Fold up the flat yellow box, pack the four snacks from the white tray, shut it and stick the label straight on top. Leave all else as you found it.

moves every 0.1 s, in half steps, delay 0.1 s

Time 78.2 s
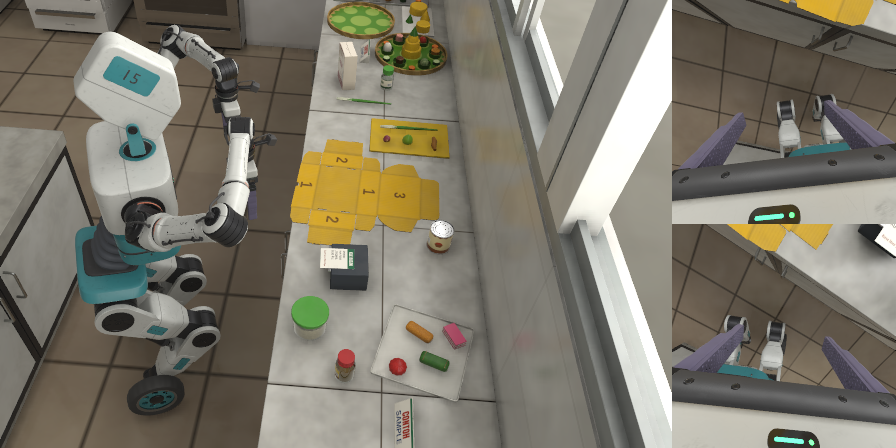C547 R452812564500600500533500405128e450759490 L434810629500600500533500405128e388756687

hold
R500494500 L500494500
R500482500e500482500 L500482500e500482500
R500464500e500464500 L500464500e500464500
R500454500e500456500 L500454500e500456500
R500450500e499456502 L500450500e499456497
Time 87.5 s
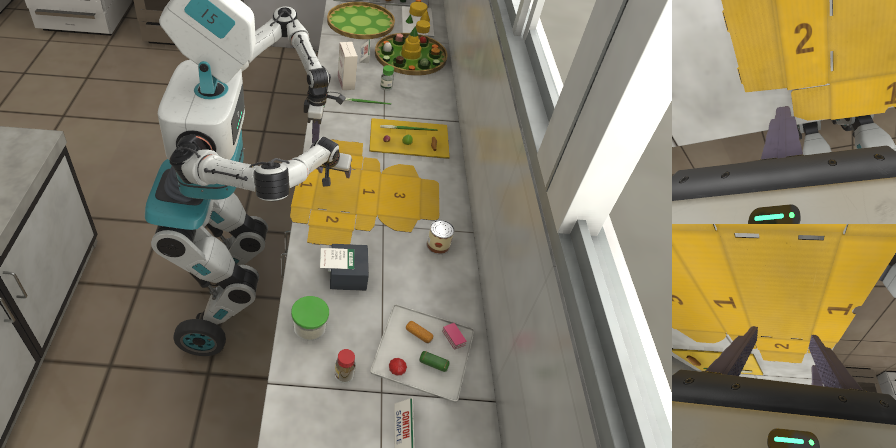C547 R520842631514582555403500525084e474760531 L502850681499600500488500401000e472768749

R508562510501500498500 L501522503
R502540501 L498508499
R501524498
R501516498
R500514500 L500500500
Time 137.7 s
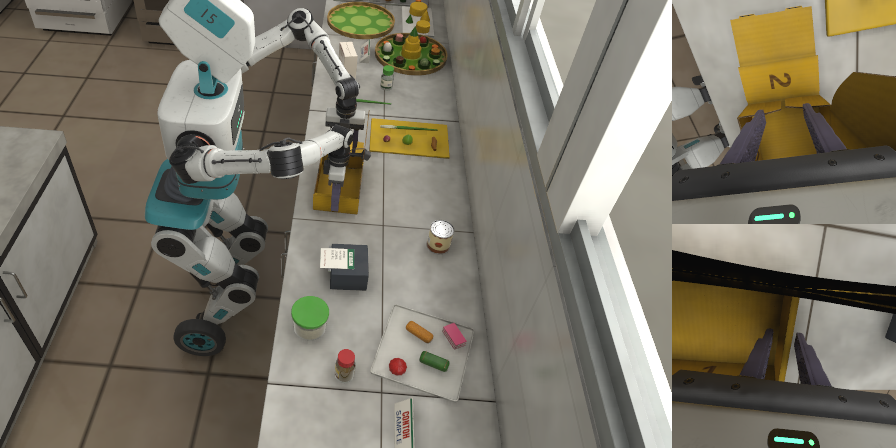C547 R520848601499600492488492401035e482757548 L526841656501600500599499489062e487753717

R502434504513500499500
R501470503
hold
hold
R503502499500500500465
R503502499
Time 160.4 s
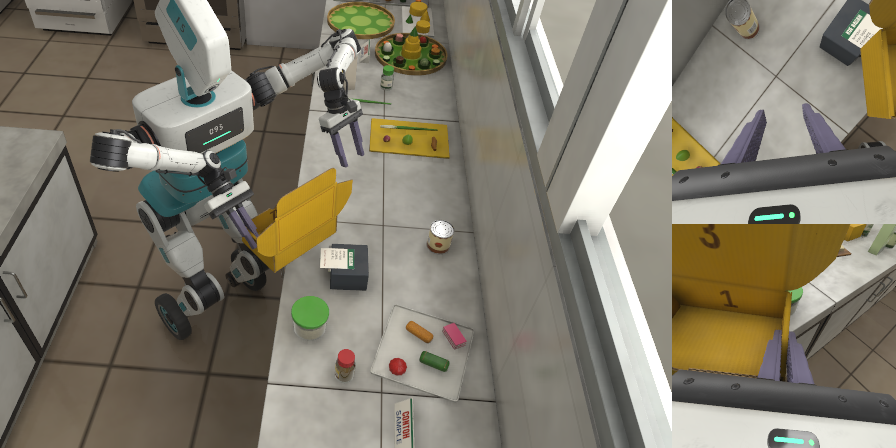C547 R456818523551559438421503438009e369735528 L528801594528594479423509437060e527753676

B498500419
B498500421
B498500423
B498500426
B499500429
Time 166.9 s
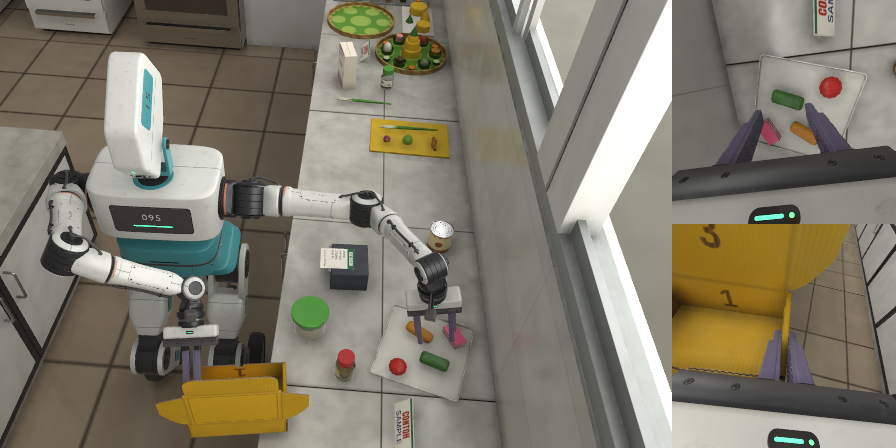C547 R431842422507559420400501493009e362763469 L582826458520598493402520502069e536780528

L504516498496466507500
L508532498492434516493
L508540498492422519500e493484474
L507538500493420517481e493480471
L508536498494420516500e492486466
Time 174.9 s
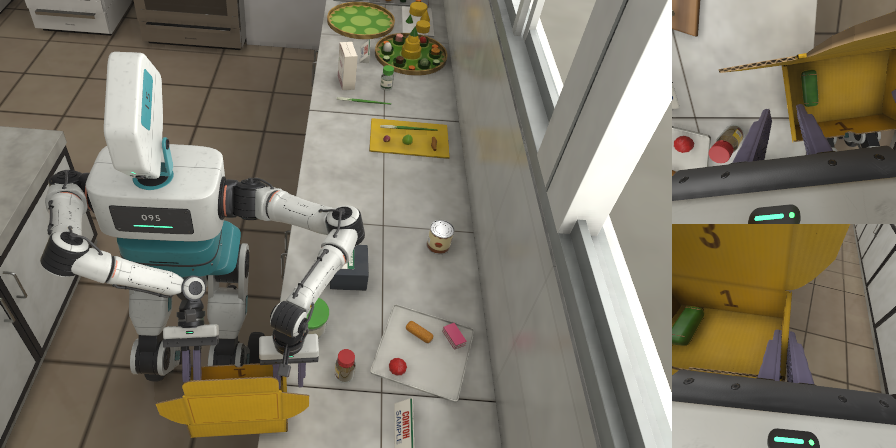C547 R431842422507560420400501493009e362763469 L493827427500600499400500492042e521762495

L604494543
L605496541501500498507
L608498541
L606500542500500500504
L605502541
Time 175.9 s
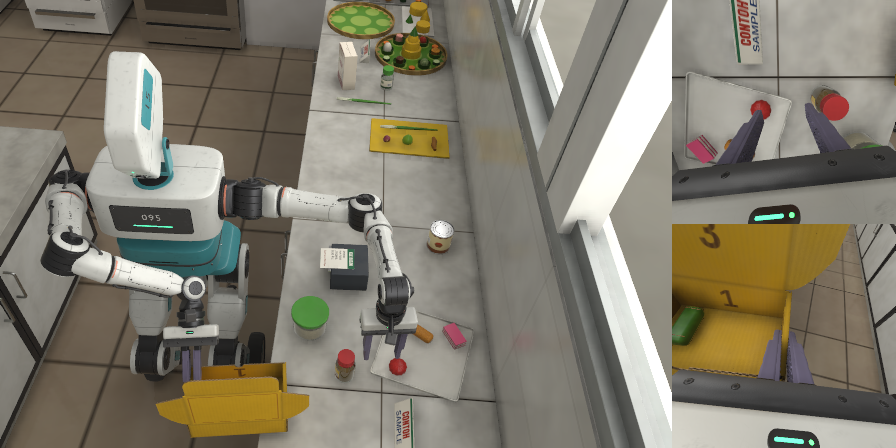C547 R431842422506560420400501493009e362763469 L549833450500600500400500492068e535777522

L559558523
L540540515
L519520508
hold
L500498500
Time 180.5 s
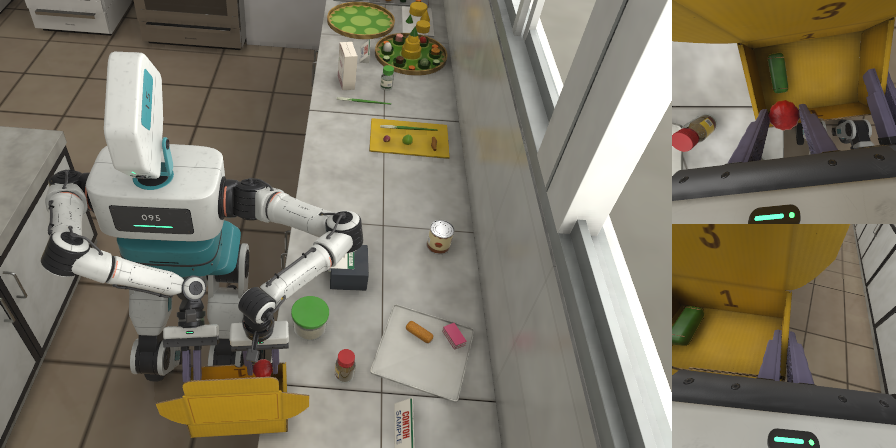C547 R431842422506560420400501493009e362763469 L470829434501600500400501492049e519764492

L461526493
L488520497
hold
hold
hold
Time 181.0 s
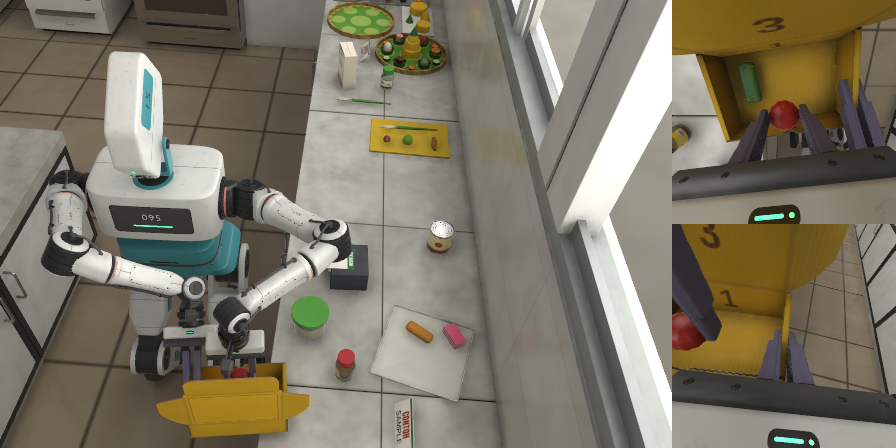C547 R431842422506560420400501493009e362763469 L459833432500600499400500492049e513764485

L502544501
L500588500
L500584500
L500554500
L500532500
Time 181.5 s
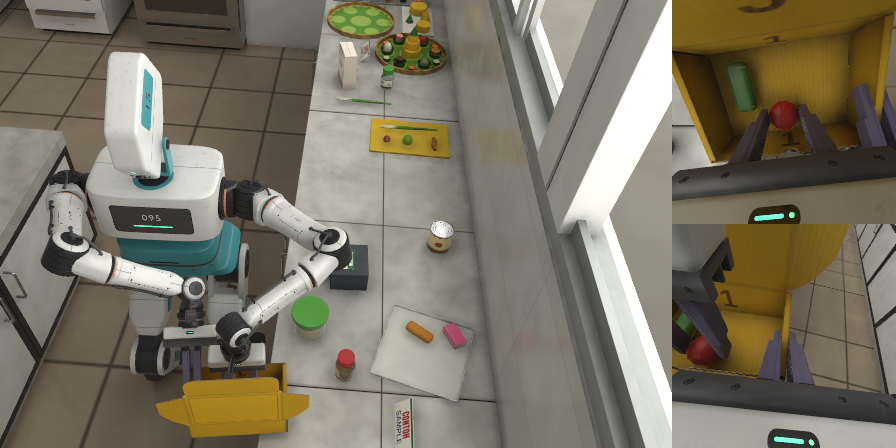C547 R431842422506560420400501493009e362763469 L460848432500600500400500492049e513769484

L500520500500500500513e498498499
L500510500e498496499
hold
hold
L502490501
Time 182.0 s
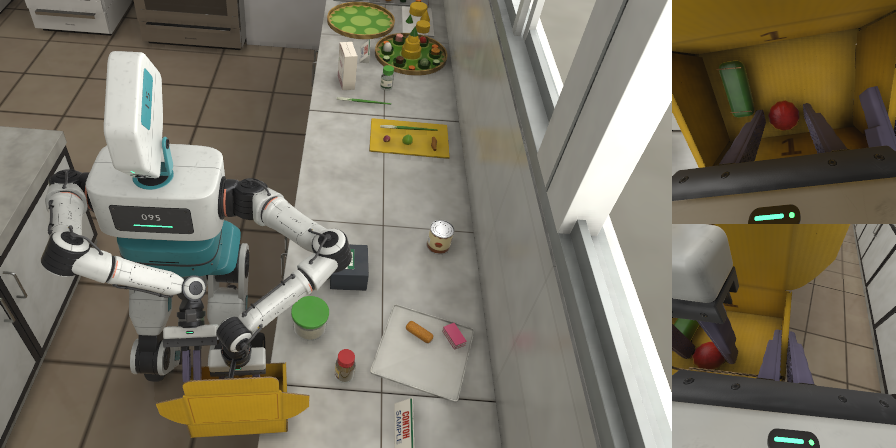C547 R431842422506560420400501493009e362763469 L460852432500600499400500492062e513770483

L500448500
L503404502
L524394511
L550410522e529472543
L580446534500492500500e545490562
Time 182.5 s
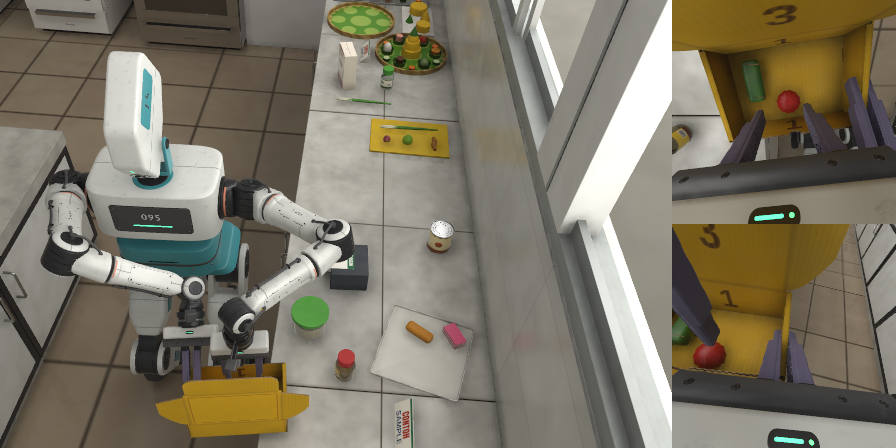C547 R431842422506560420400501493009e362763469 L463833434500600499400500492062e515765487

L601476543500484500500
L610492547503480499500
L613494547503478499497
L611494546501476498500
L611494546501476498500
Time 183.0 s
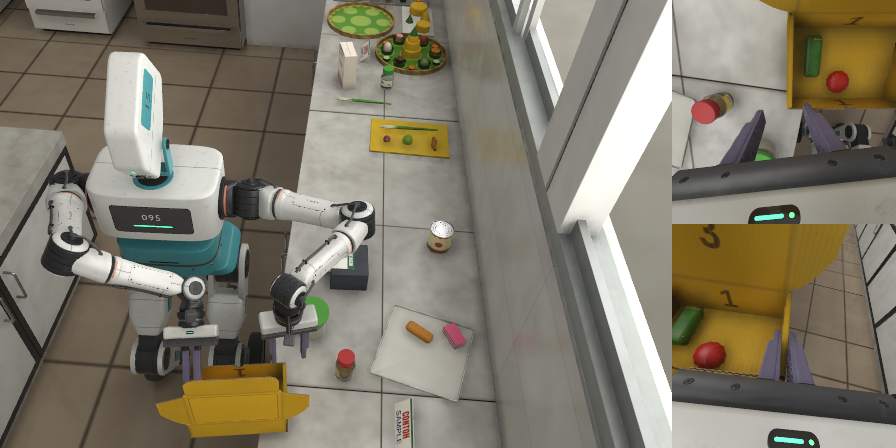C547 R431842422506560420400501493009e362763469 L491827446499600499403499476062e529769507

L611496546501476498500
L613496547501476498497
L613498547501476498500
L613500547501476498497
L613504547501476498500
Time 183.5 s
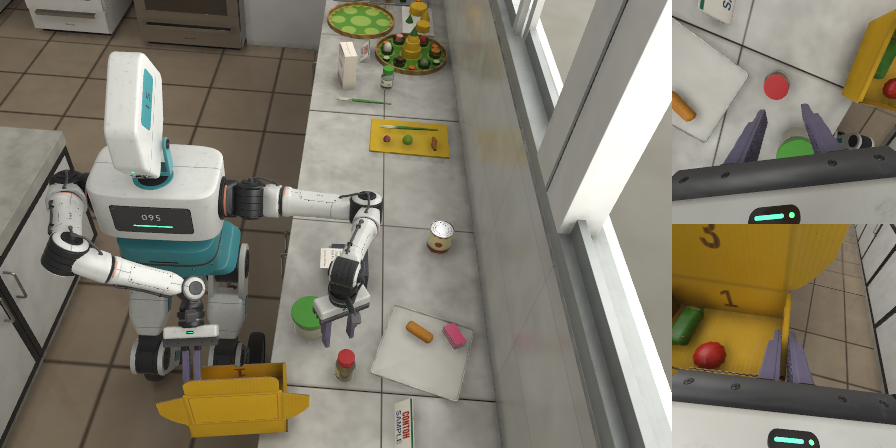C547 R431842422506560420400501493009e362763469 L522826458499600500411499455053e536780528

L611510546499476497497
L610520544499474497500e499528538
L608530543501474498500e498526532
L608542541501476498500e498522525
L606548539501476498500e497514522
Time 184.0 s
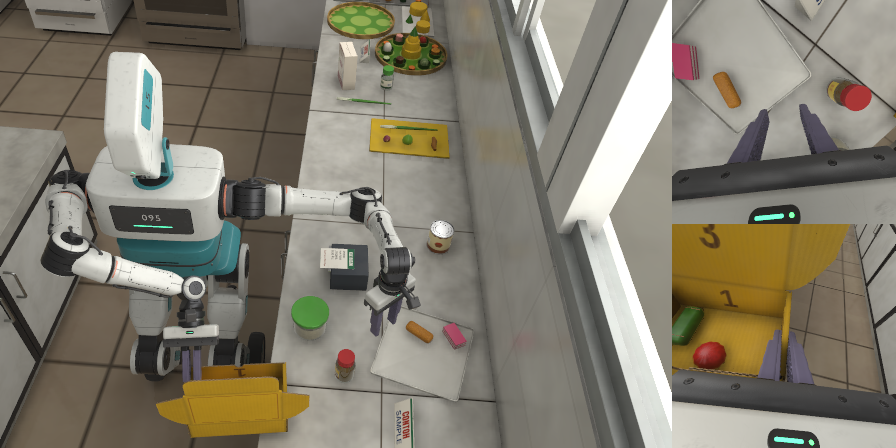C547 R431842422506560420400501493009e362763469 L552831471499600499424499435050e536788540

L603550540499476497500e498512518
L599548539499478497500e499506509
L578540531499486497500e501502498
L553526518501494496500
L528510509
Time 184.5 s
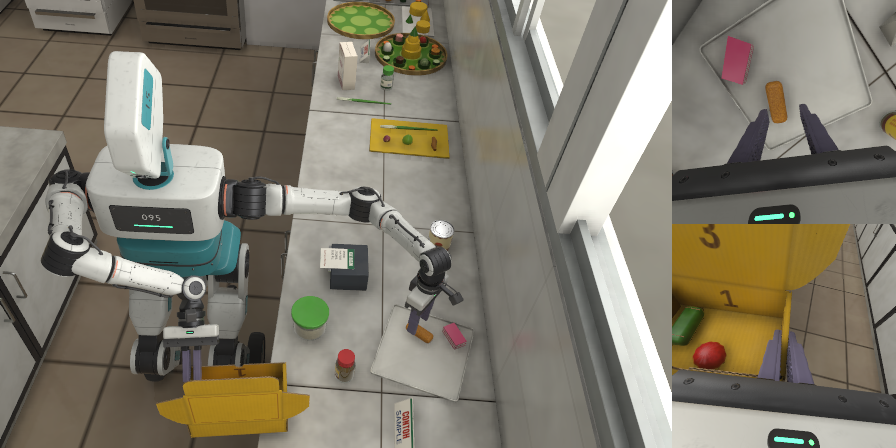C547 R431842422506560420400501493009e362763469 L576844481499600499437499422050e536790543

hold
L501500498
hold
L500500500500500500500
hold
L501508498
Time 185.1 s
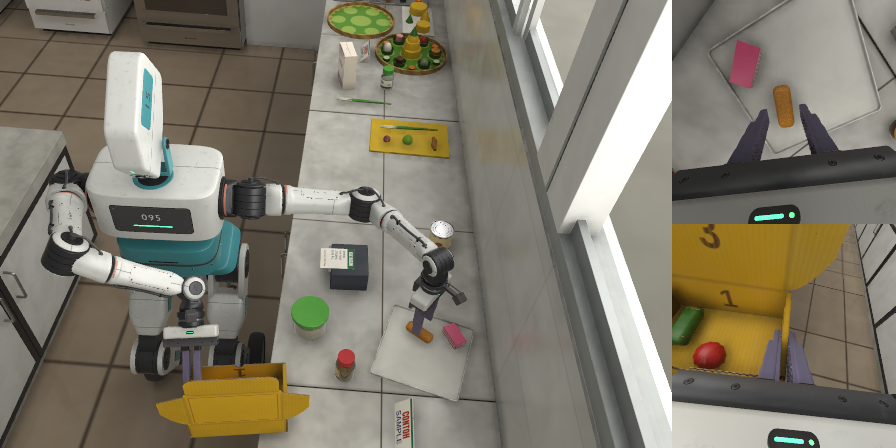C547 R431842422506560420400501493009e362763469 L578845482501600499437500422050e536790543

L501526496
L499540497
L501544498
L502536501500500500497
L500524500500500500496
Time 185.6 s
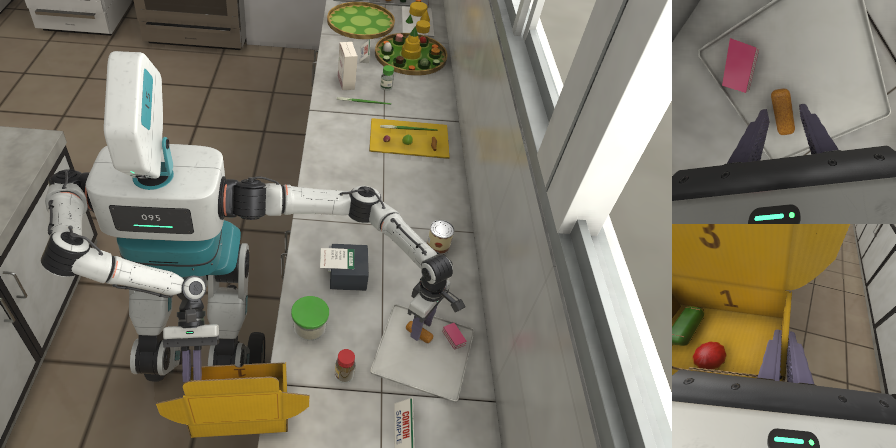C547 R431842422506560420400501493009e362763469 L579852481500600500437500422050e536790543

L500512500
hold
L500502500500500500497
hold
L500500500500500500497
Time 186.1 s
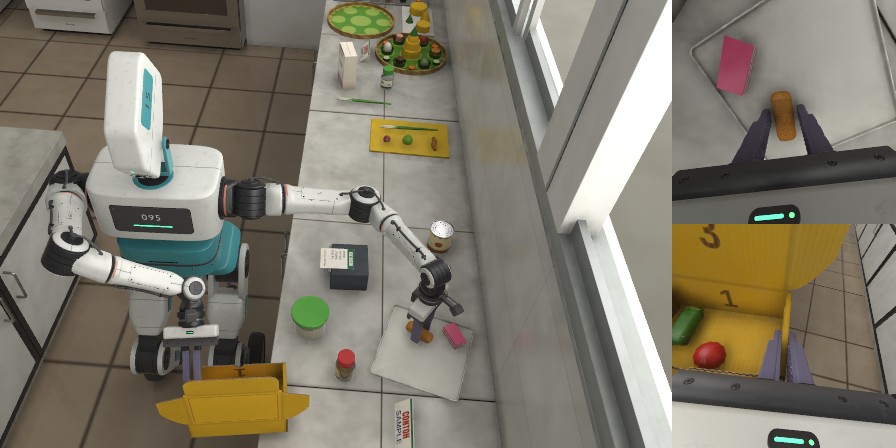C547 R431842422506560420400501493009e362763469 L579856481500600500437500422043e536790544

hold
L500498500500500500497
hold
L500500500500500500497
hold
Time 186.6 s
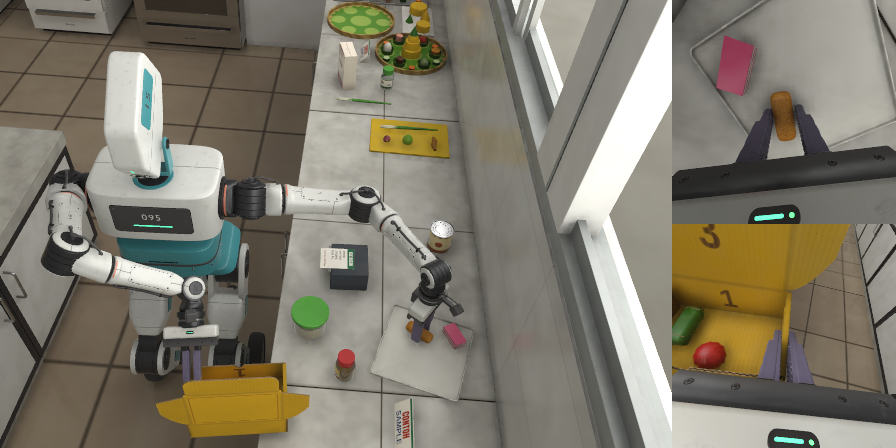C547 R431842422506560420400501493009e362763469 L579855481500600500437500422037e536790544

L500500500500500500497
hold
L500500500500500500497
hold
L500474500
L500426500
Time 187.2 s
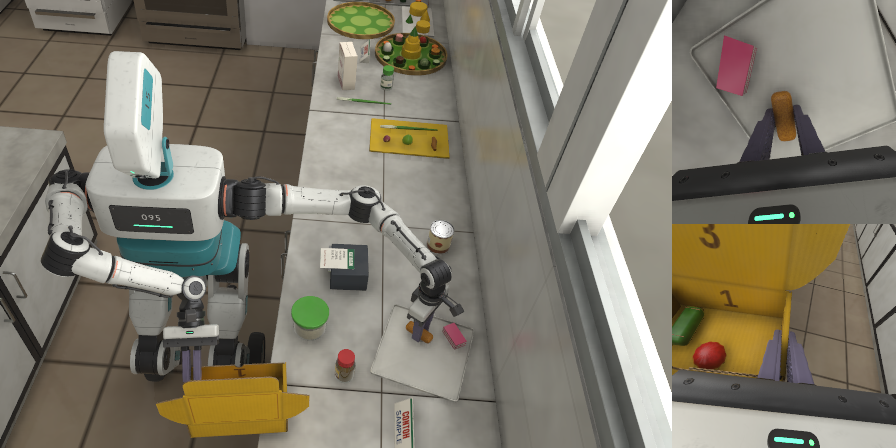C547 R431842422506560420400501493009e362763469 L579856481500600500437500422031e536790543

L492392497500502500500
L478386493500504500500
L456408480500510500500
L427440466500516500500
L405468456502520501500
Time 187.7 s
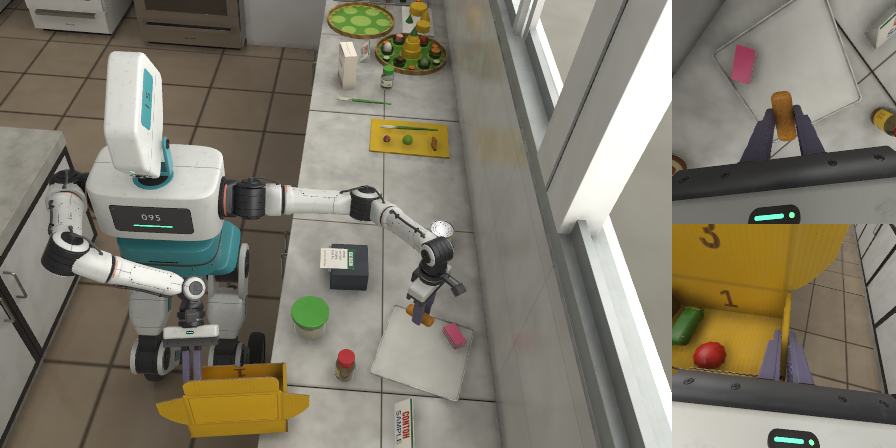C547 R431842422506560420400501493009e362763469 L574831479501600499434500425031e536787541

L398486451502520501500
L394494451502520501500
L392498449502520501500
L392498449499520502500
L392498449499520502500
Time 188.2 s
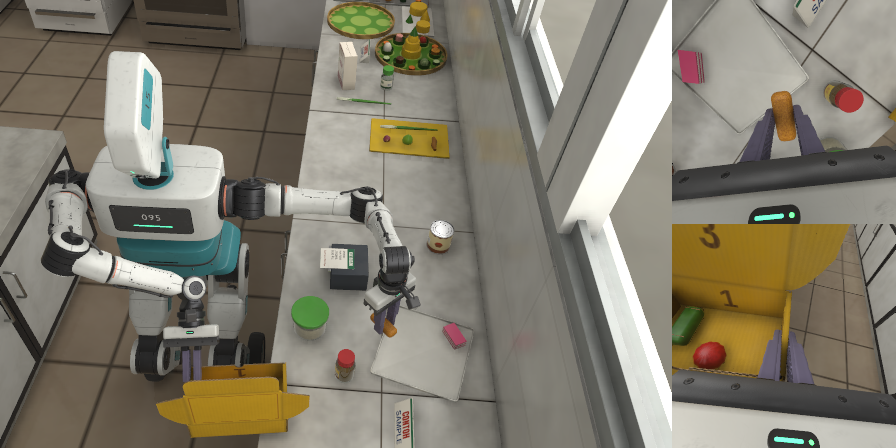C547 R431842422506560420400501493009e362763469 L546826466501600500421501439031e537784536

L392500449501522503500
L393502448501522503500
L395502449501520503500e487466443
L394500451499520502500e483458438
L394498451499520502500
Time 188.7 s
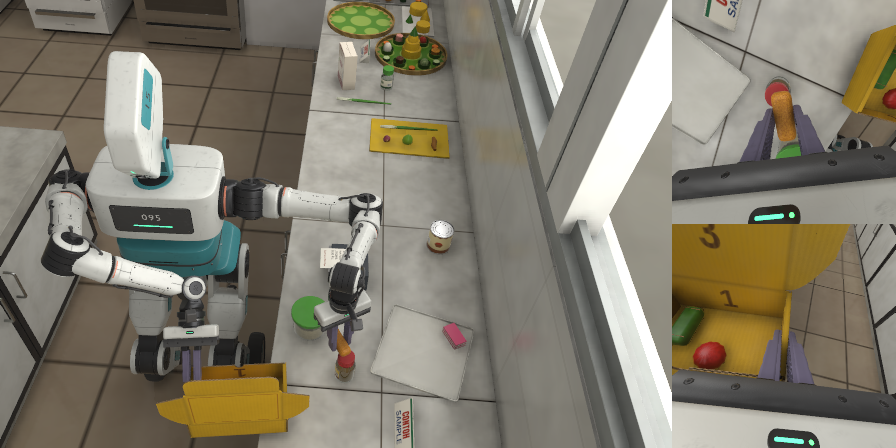C547 R431842422506560420400501493009e362763469 L517826452501600500411501455031e535777522

L394502451499520502500
L395504449499520502500
L395506449499520502500
L395506449499520502500e452468425
L395504449499520502500
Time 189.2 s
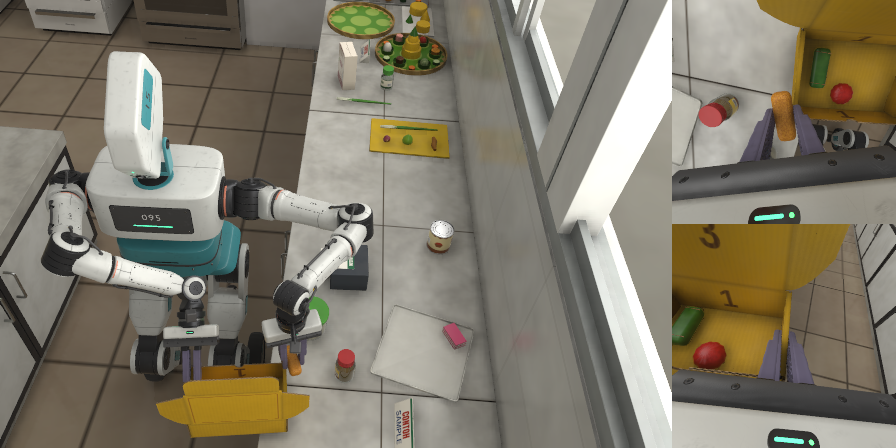C547 R431842422506560420400501493009e362763469 L488827438501600500404501473031e526768502

L395504449499520502500
L396506450499520502500
L396506450499516502500
L396508450e419490434
L414514459e431494449
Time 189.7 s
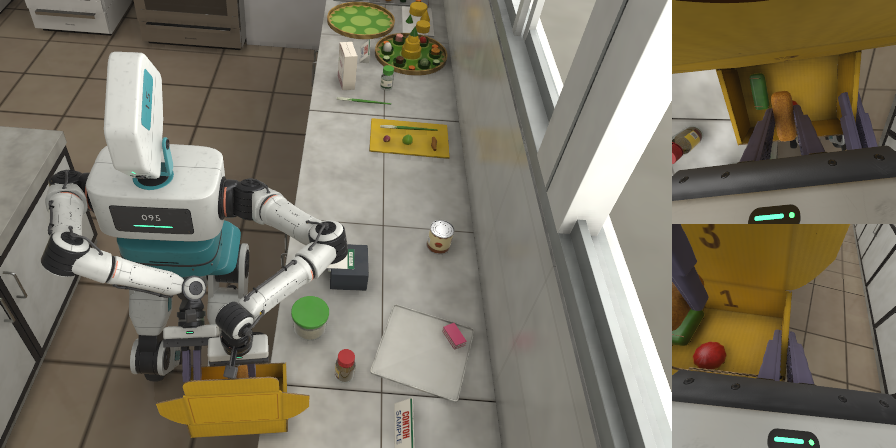C547 R431842422506560420400501493009e362763469 L460829425501600500400501491031e508763481

L447524474e460506471
L479524488e484510487
L495512497e498502499
Le502498501
hold
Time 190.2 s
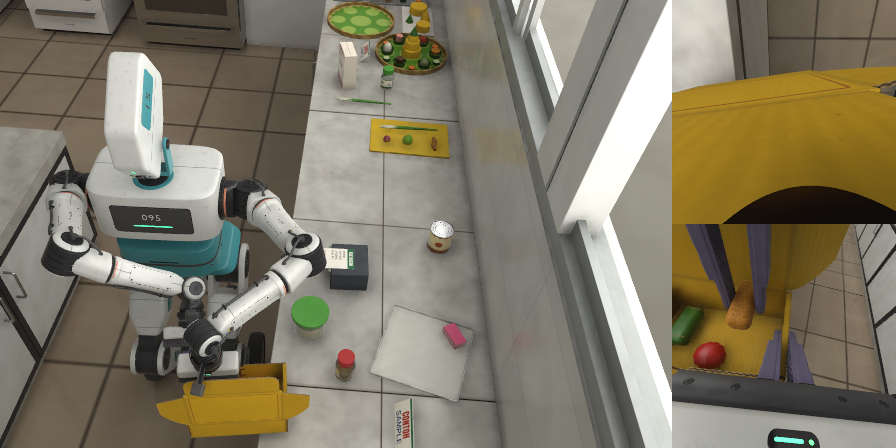C547 R431842422506560420400501493009e362763469 L446834418500600500400500491031e497763473

hold
L500546500
L500588500
L503584499500502500500
L501554498
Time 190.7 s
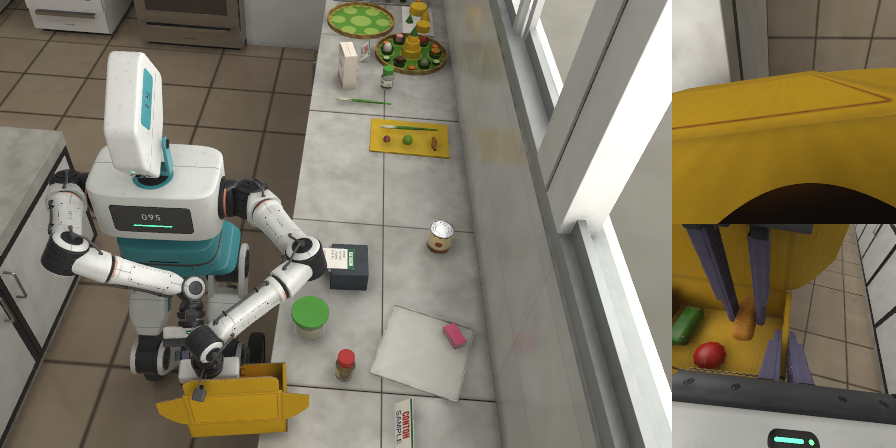C547 R431842422506560420400501493009e362763469 L446843418500600500400500491031e498767472

L500532500
L499520502500500500513
L500508500
hold
hold
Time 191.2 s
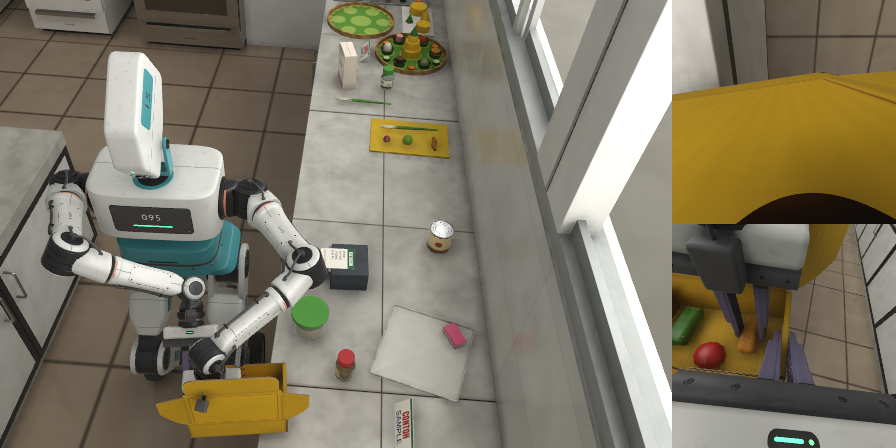C547 R431842422506560420400501493009e362763469 L446852418500600500400500492041e498772472

L500492500
L500448500e500468507
L503404502
L524392511
L552410520
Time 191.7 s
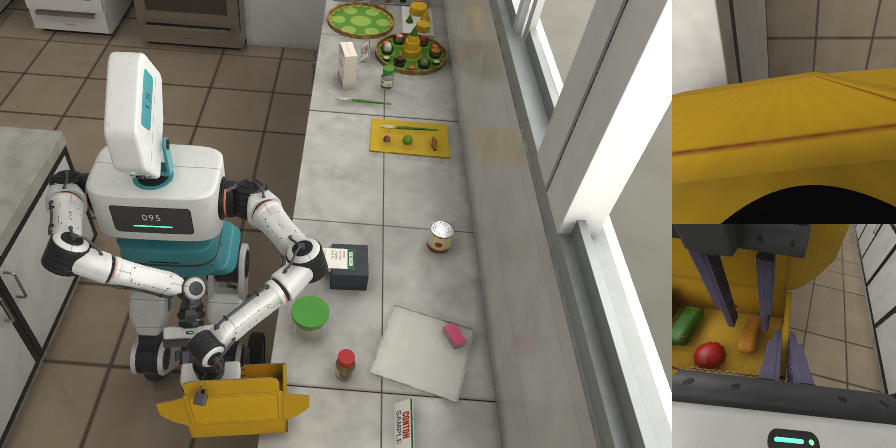C547 R431843422506560420400501493009e362763469 L447841418500600499400500492044e498766473

L582446533
L603480540501498498500e571500559
L611494543499496497500e573506568
L613494544499494497500e568512572
L613494544499492497500e560516572
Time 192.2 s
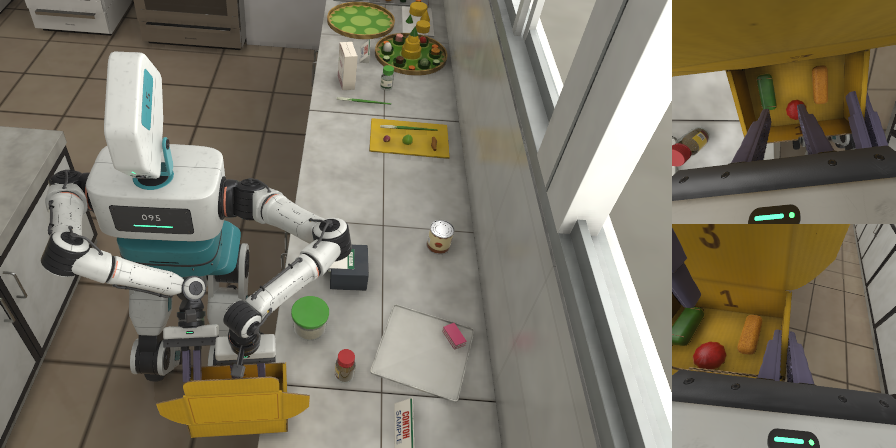C547 R431842422506560420400501493009e362763469 L469828427501600499400501491044e515763487

L613494544501492496504
L613494544501492496500
L611496543501492496506
L611496543501492496500
L611496543498492496503
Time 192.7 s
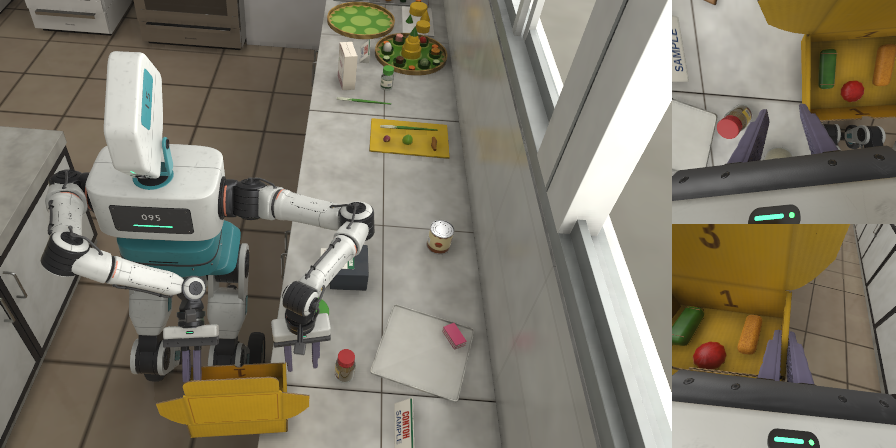C547 R431842422506560420400501493009e362763469 L500827439503600498401503483050e529770508

L613498544498492496500
L613500544499492494500
L612500541501492496500
L612500541499492497504
L613500544498492496500
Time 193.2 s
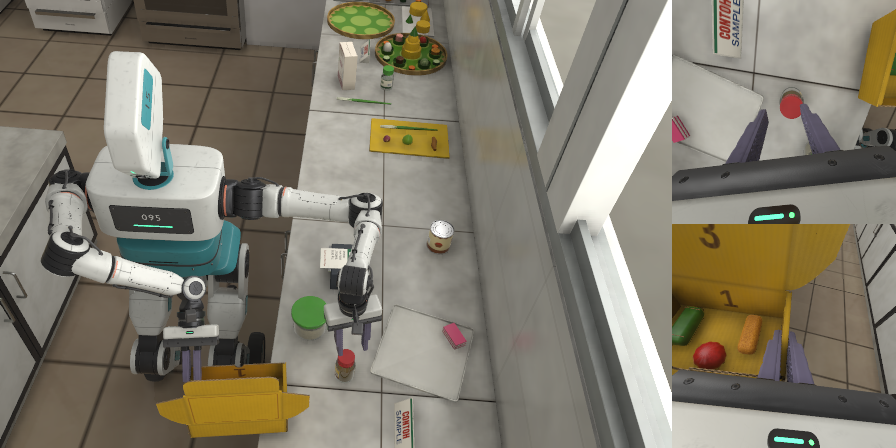C547 R431842422506560420400501493009e362763469 L531826451506600497403505476053e535779525

L613500544499492494500
L611502543499492494500
L612508541498492496500
L612520541498492496500
L608530541499492494500e498512513
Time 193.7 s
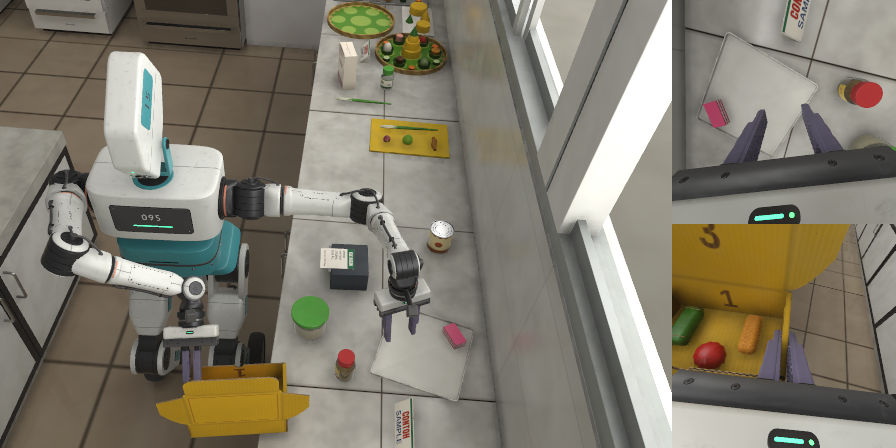C547 R431842422506560420400501493009e362763469 L565827464509600495405507468057e537784535

L604540538499492494500e499510509
L605546537498492496500e499504502
L604548536496492495500e498496492
L598548534497492493500
L577538525
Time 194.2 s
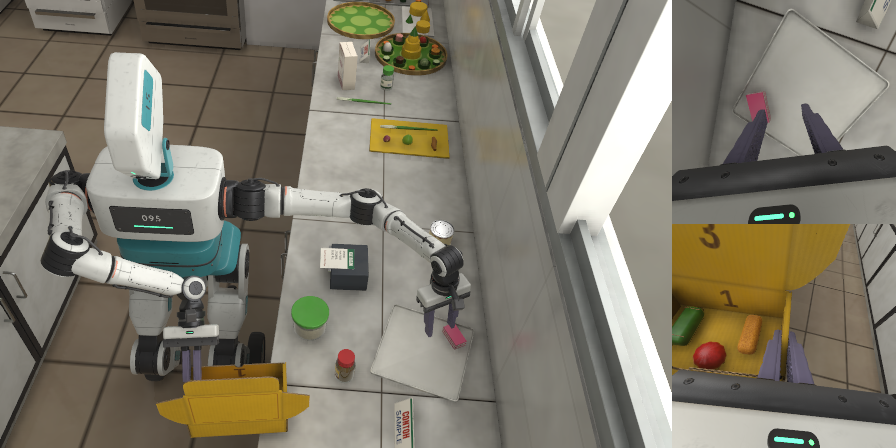C547 R431842422506560420400501493009e362764470 L591838474511599495408508461057e537785535

L554524517
L527510506
hold
L501500498
hold
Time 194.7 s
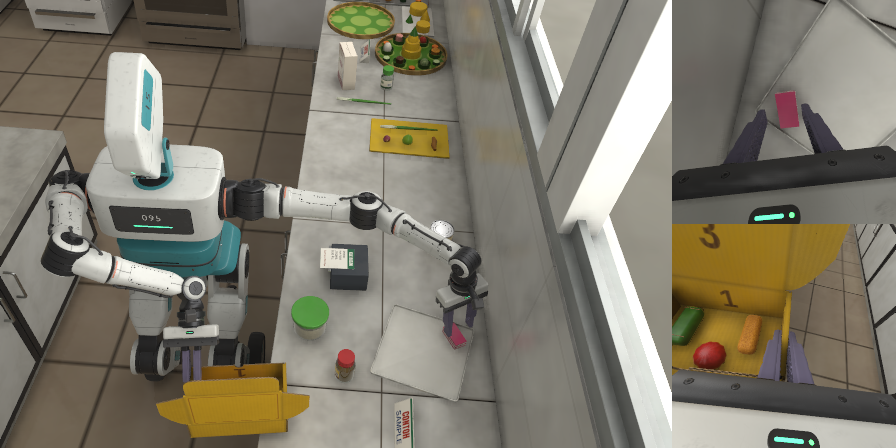C547 R431842422506560420400501493009e362764469 L603844479513599494409510460057e536783530

L501504498
L498520499498498506500
L496536499495496511500
L497542498494498508500
L498540499498500503497
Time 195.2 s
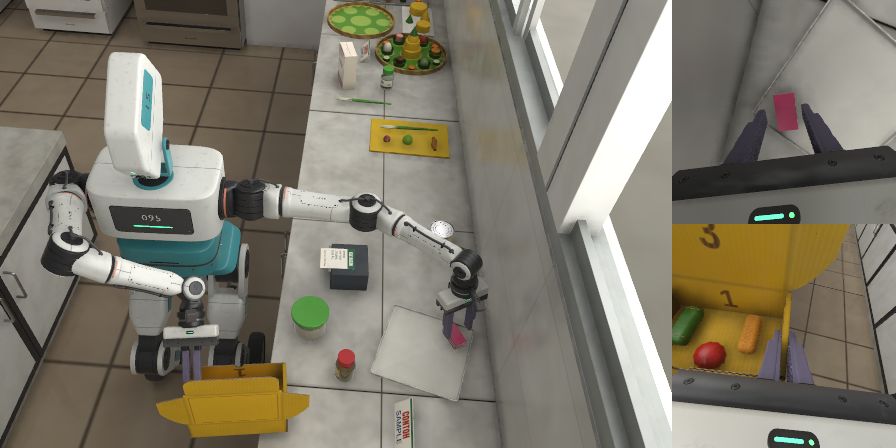C547 R431842422506560420400501493009e362764469 L603848479509599493409505458057e536783528

L500530500500500500496
L500518500
L500508500
hold
L500500500500500500497
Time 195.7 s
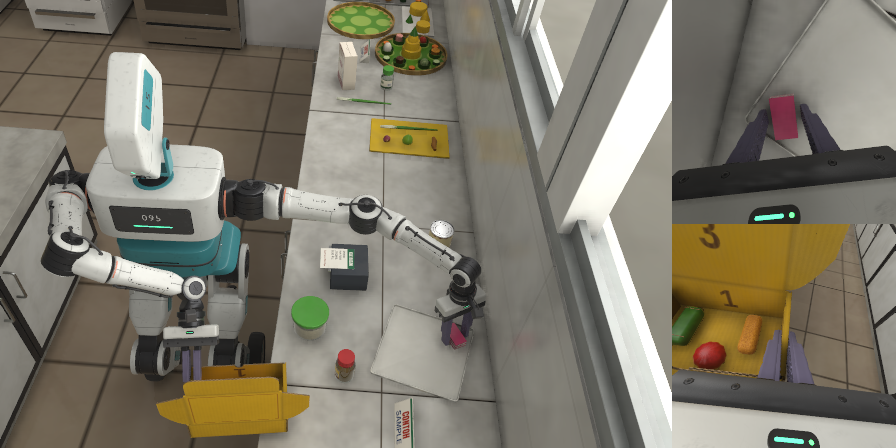C547 R431842422506560420400501493009e362764469 L603855478508599492409504458053e536784527

hold
L500500500500500500497
hold
L500500500500500500497
hold
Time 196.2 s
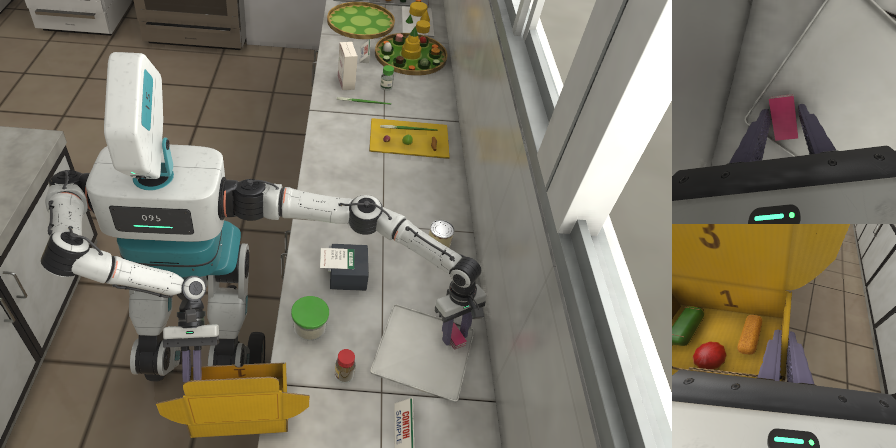C547 R431842422506560420400501493009e362764469 L603855478508599492409504458047e536784527

L500500500500500500497
hold
L500498500500500500497
hold
L500500500500500500497
